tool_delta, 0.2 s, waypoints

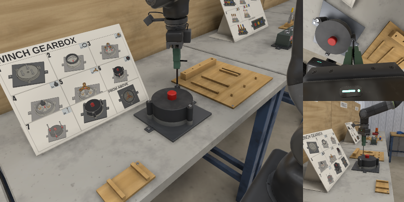R 66 315 697, 2 100 -1, 22 1 97, 4. Camera 464, -3 55 84, 100 6 0

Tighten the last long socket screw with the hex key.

R500500500501500542496
